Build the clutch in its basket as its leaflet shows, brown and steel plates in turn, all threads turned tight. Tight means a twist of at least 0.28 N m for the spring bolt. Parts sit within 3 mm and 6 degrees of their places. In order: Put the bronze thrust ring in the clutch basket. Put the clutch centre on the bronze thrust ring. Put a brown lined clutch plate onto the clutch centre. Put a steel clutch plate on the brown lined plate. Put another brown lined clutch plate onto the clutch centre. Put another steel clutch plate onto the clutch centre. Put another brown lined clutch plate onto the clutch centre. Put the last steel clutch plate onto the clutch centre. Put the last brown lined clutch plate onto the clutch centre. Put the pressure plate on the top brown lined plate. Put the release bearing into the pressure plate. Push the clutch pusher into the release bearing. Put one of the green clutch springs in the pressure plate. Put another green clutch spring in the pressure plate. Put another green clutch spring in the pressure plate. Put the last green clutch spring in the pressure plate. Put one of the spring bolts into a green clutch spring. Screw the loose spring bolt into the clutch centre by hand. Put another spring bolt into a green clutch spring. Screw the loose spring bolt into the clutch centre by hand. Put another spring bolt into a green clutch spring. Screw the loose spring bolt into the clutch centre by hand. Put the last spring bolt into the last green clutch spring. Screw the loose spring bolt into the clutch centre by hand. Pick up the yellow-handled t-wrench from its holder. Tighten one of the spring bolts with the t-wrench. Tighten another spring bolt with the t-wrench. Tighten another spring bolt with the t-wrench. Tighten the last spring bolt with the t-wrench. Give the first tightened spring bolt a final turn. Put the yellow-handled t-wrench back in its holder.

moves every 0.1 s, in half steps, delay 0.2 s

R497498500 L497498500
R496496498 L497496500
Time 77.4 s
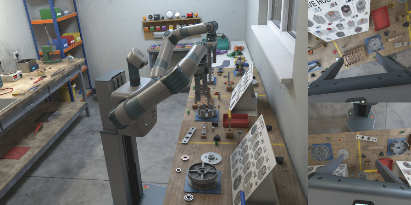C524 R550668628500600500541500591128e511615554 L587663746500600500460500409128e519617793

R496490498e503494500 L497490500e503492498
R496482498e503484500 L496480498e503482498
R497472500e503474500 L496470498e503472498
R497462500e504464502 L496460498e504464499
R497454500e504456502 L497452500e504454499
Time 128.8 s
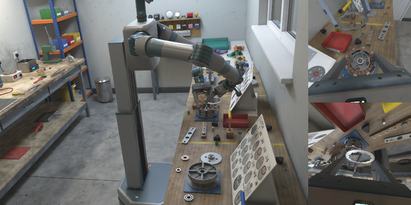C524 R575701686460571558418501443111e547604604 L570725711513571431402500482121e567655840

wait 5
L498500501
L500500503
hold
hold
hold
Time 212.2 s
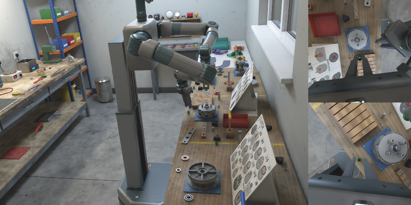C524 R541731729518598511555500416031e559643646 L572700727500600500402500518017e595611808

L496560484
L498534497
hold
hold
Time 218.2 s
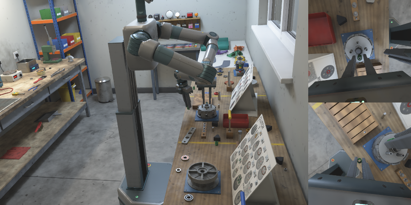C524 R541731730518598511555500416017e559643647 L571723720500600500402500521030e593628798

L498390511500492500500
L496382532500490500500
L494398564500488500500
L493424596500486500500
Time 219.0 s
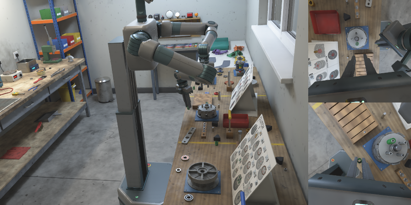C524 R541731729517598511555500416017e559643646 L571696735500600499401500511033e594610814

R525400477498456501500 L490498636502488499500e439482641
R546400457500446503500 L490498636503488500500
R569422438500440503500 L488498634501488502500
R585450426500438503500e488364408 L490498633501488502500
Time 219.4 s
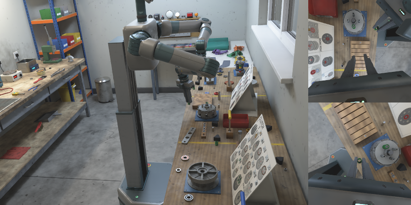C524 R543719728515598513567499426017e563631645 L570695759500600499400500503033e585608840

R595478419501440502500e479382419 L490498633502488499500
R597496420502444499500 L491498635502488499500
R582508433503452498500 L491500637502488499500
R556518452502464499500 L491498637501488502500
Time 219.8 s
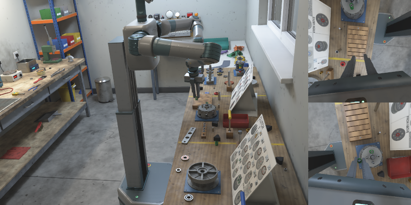C524 R556709717508598517589501454017e563607630 L568695783500600499400500496033e568605865

R529520472500476497500 L491498635501488502500
R511514487 L491500635502488499500
L491508635502486499500
L490518633502486499500
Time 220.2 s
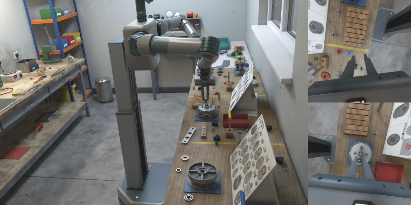C524 R568711708504598520597501477017e560600623 L567695807499600499401499489033e543603885

L491536627502486499500
L493556616502486499500
L494580598502486499500
L496602577502488499500
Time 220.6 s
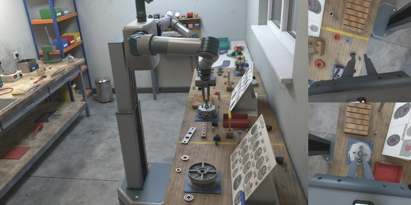C524 R569712708505598520598500479017e559600623 L565698830500600499402500481033e518602895

L496616552502490499500
L496620532502490499500
L496604515502492499500
L496580505
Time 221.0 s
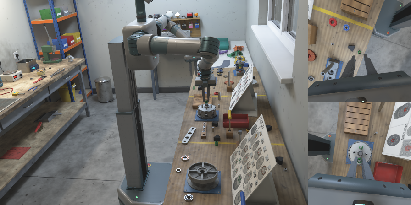C524 R569712708505598520598500479017e559600623 L565715845500600500404500473033e513603896

L497548500500498500500
L496522498500498500500
hold
hold
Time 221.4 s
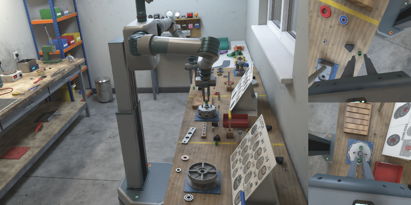C524 R569712708504598520598500479017e559600623 L565731847500600500405500470033e521606894

hold
hold
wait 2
R498498497
L498496497
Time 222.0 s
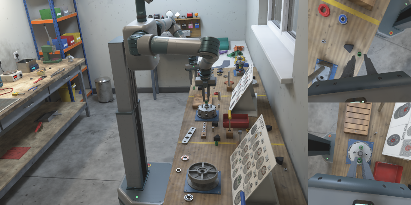C524 R569712708504598520598500479017e559600623 L564732847499600500405499469033e522607894

hold
R496500498
L499498498
hold
L499500498
R498508497501500502500 L498508497
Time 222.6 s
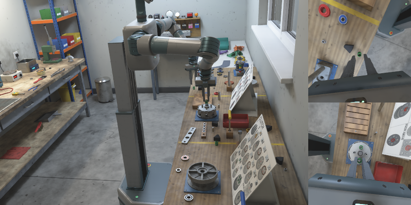C524 R569712707504598520598500479017e559600623 L564731847499600500405499469033e522607894

R496518495 L498518497
R496526495e501516502 L498530497
R498526497502500499500e502518506 L499536496500500497500
R499528498 L499534496
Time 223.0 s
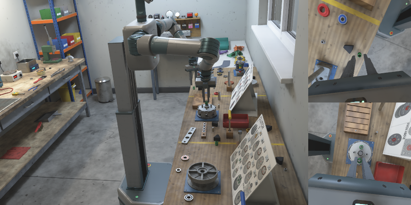C524 R569714707504598520598501479017e559601623 L564734847499600500405499469033e523607893

R499530498 L498528497
R496532498 L497516500
R496530498e495538496 L497506500
R496520498e495530496
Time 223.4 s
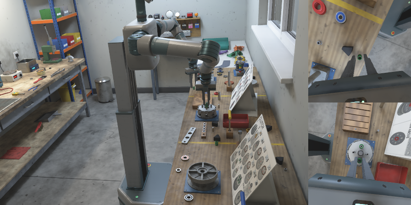C524 R569719707504598521598501479017e559605623 L565740847500600500405500469033e527609891

Re496522498
hold
L499498498500500500475
L499498498
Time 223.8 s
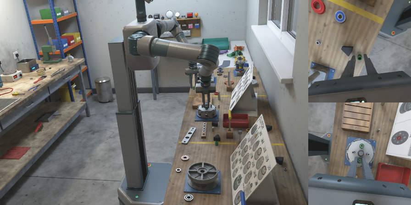C524 R569723707504598521598500479017e558610622 L565740847501600500405501469033e528610891

hold
hold
hold
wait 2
L497490500
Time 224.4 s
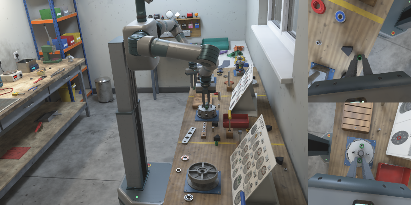C524 R569723707504598521598500479017e558610622 L565740847501600500405500469018e528610891

L497480500
L499464498
L498456497
L499458498
L496466498
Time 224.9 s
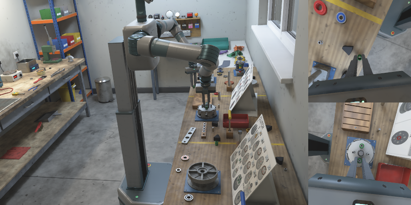C524 R569723707504598521598500479017e558610622 L565737847501600500405501469018e526609892

L497480500
hold
L499496498
hold
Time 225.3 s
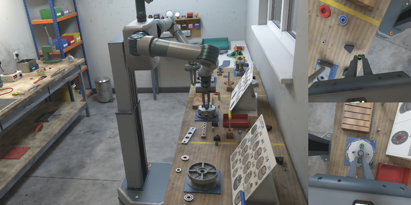C524 R569723707504598521598500479017e558610622 L564732847501600500405500469018e522607893

hold
R497500500500500500512 L498482494500498500500
R497498500 L498466487500494500500
L497446458500486500500
R499494498 L495440427501478502500
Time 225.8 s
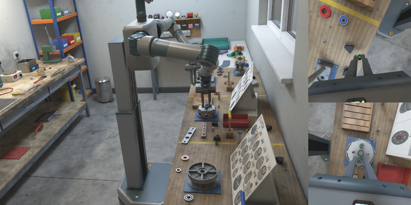C524 R569723707504598521598500479029e558610622 L565729846500600500405500468018e521606894

R498486497 L494444393501474502500e556506482
R497476490 L494454376501474502500e583514468
R499480464498504501500 L497462366500474500500e597518460
R499490437497510502500e470494452 L494466366500474500500e606524448
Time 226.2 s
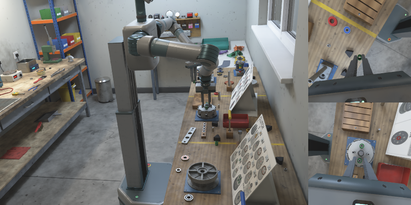C524 R569721706504598521598500479029e558609622 L564720831500600500411500455018e528607892

R496502419495512504500e456512436 L493468364500474500500e615526437
R494504416495514504500e453514435 L493468364500472500500e618526427
R493504419495512504500 L493468364498472501500e617528416
R495504422495512504500 L494468366498472501500e614528408
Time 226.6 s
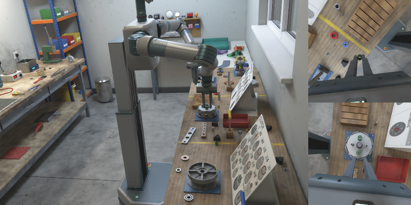C524 R569720696504598519596501474029e554608615 L564715810500600501418501443018e542610885

R495506425495512504500 L494468366498474501500e613528394
R498506425495512504503e460502455 L494468366500474500500e611528383
R497506421495512504500 L493468364500474500500e605526375
R496506416495514504500 L493468364500472500500e596524369
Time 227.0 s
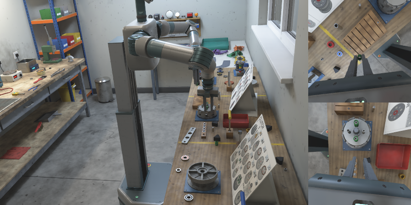C524 R568721683503599516594503467031e547608605 L564710787500600500428500430018e562615869

R495506407494514502500e441512446 L493468364500472500500e587522364
R495506400494516502500e433518442 L494468366499472498500e575518362
R495508387492518503500e432512443 L494468366499474498500e566514359
R495508380492520503500e437496450 L494468366497474500500e554510360
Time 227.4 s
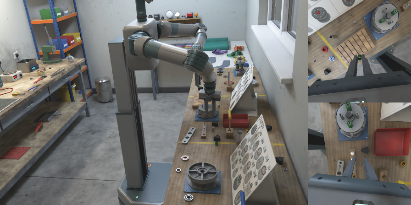C524 R568722668502599512591503459032e539608597 L564705763500600501441501419018e579619847

R496508375492520503500e441490456 L494470366498474501500e546506358
R496508375492520503500e441490459 L496472367498472501500
R496510375491520504500e434508459 L496484367500470500500
R494512376490520503500e433512462 L495504373499470498500
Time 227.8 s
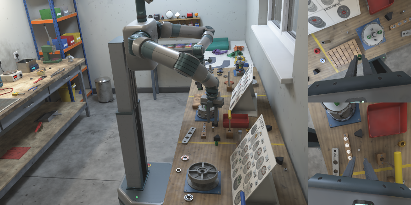C524 R568724647501600508586503448032e526609587 L563699740500600500454500411018e590621822

R495518383490520503500 L494542393499470498500
R496522395491520501500 L495572422497472500500
R499528427493516500500 L497578458497478500500
R498526460496510501500 L499562486
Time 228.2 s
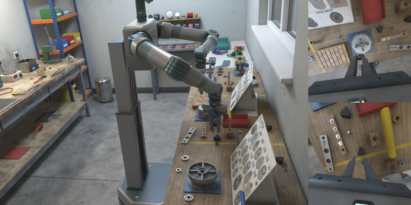C524 R568727625500600503579502438032e515610580 L563702718500600501471501404018e594625798

R498518487 L500536500499494498500
R498508497
hold
hold
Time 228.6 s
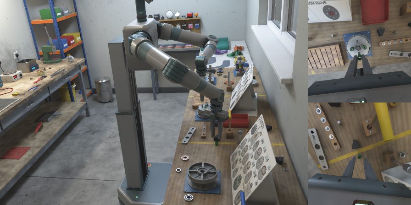C524 R568732618499600501575501434032e512612579 L563712714500600500479500402018e591634793

hold
hold
hold
R499496506 L499498506
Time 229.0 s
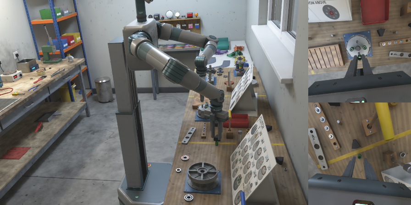C524 R568732617500600501575501434032e512612579 L563712714500600501479500402018e591634793

R500496507 L500498507
R500496507
hold
hold
hold
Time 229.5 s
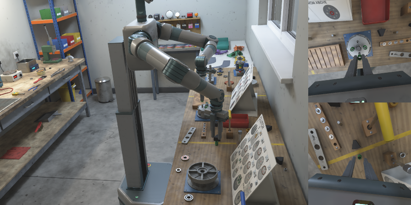C524 R568732618500600501575501434032e512612579 L563712715500600500479500402018e591634794

R498504501 L498510504
R498514501 L496522505
R498530504497500500500 L496528505
R498538504 L498528504497500500500
R498538504 L500528503
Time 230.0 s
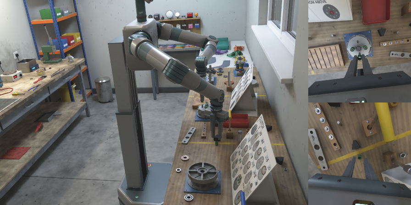C524 R568732618500600501575501434032e513613579 L563714715500600501479501402018e591635794

R500528503 L500532503
R498516501 L498532504
L498530504
L498520504
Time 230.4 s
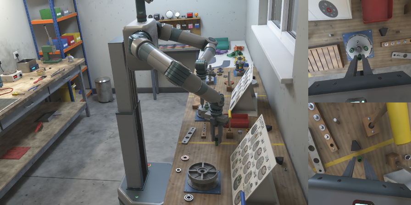C524 R568739618499600500575500434032e515617581 L563719715500600499479499402018e590638795

hold
hold
R498498504499500498476
hold
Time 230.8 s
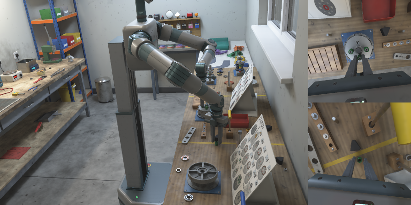C524 R568740618500600500575500434032e515617581 L563723715500600499479499402017e588641795

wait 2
R498498501
hold
R498496501
R498490501
R500480503e504486499
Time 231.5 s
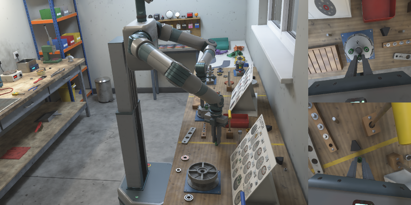C524 R568740618500600500575499434017e515617581 L563723715500600499479499402017e588641795

R500466503 Le504492495
R500456503
R497456502
R498464501
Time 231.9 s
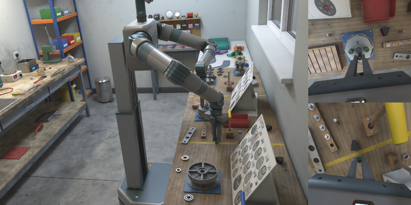C524 R568737618501600499575499434017e515615580 L563723715500600499479499402017e589641795

hold
hold
hold
hold
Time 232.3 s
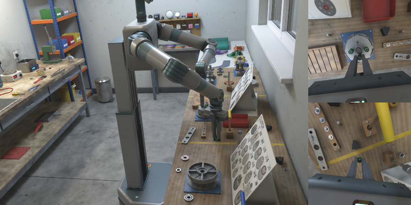C524 R568731618500600500575499434017e513612579 L563723715500600499479499402017e589640795

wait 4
R497482502500504500500 L498500504500500500512
R498462504500508500500
R501430514500518500500
R501410529500524500500 L498494501
R505402555500534500500e511460502 L498484501
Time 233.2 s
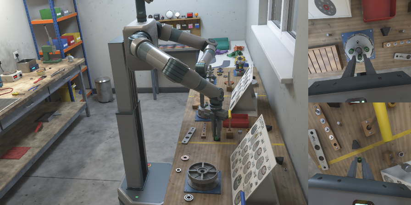C524 R568729618500600499574499432017e512611578 L563724715500600499479499402029e589640795

R507410581501538502500e531464512 L495474506
R510434609501540502500e561476530 L481468531
R511458625501540502500 L464468560
R512480632498538501500 L448470585
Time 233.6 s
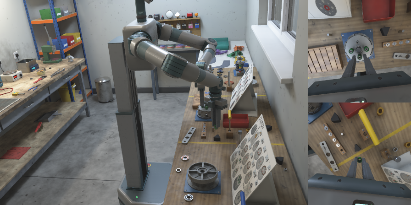C524 R569714626501600500560499420017e512604578 L563722715500600499479499402029e589639795

R514490635500538500500 L437474594
R512496637500536500500 L436488596
R511498635502536499500e591524575 L442504584
R513498634502536499500e592522584 L461518558
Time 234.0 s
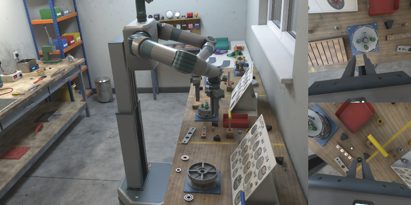C524 R571709647500600499540500408017e526604586 L555716727500600499479499402029e589637805

R513498634502536499500e588518584 L477526534
R513500634500536500500 L491522514
R513498634500534500500
R513496634500534500500
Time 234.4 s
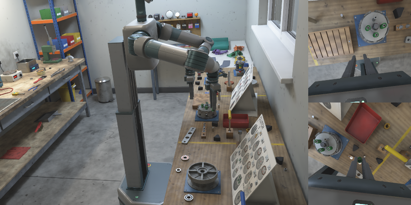C524 R573709671500600500519500402017e542608600 L547719739500600499479499402029e586641814

R512498632502536499500
R512502629502536499500e560528607 L497498500
R512508619502534499500
R508516590502526499500
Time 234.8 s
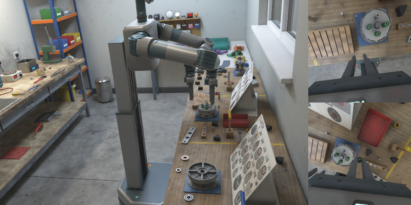C524 R576709694499600500498500400017e555613617 L547720739500600499479499402029e586642814

R503522555502518499500
R500518524502510499500
hold
R497500500
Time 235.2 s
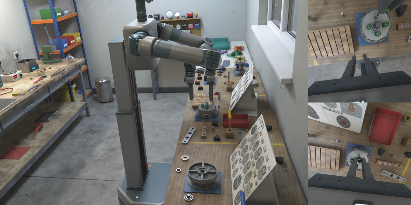C524 R578711711500600500481500402017e562618632 L547720739500600499479499402029e586641814

hold
hold
hold
hold
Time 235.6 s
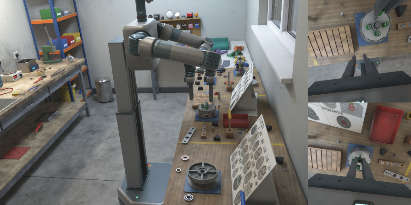C524 R578712712500600501479501402017e562619633 L547720739500600499479499402029e586641814

L498498497
R498498497
L496500495
L498500497
hold
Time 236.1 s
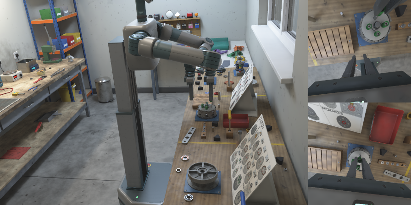C524 R578712712500600501479501402017e562619633 L547720739500600499479499402029e586641814

hold
R497510500497500500500
R496520498
R496528498
R498528497
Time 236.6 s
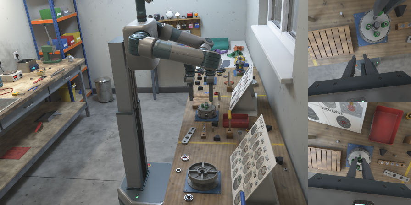C524 R578713712500600500479500402017e562619633 L547720739500600499479499402029e586642813

R499528498
R499530498
R497532500
R497530500
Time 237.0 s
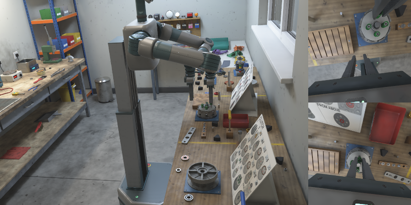C524 R578718711500600499479499402017e561623634 L547720739500600499479499402029e586642813

R498520501
hold
hold
hold
